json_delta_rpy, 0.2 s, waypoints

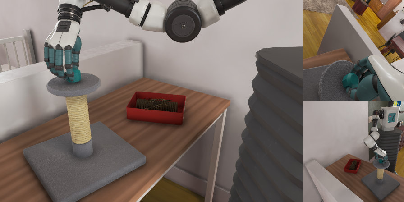R 587 -259 300, -1 0 -100, 24 97 0, 29, tips 13 26 123, 22 71 126, 4 68 124, -12 65 122, -28 68 110. Base. Camera 455 420 536, -12 -89 -44, -99 12 1

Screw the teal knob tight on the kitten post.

{"arm": {"position": {"x": 0.3, "y": 0.7, "z": 0.6}, "rotation": {"roll": -0.6, "pitch": -0.1, "yaw": -22.7}, "grip": 0.16, "thumb": {"thumb_x": 5.6, "thumb_y": 22.0, "thumb_z": -6.5}, "index": {"index_x": -2.0, "index_y": -17.5, "index_z": -4.5}, "middle": {"middle_x": 0.0, "middle_y": -5.6, "middle_z": -1.0}, "ring": {"ring_x": 0.0, "ring_y": -0.1, "ring_z": 0.0}, "little": {"little_x": 0.1, "little_y": 0.8, "little_z": 0.0}}}
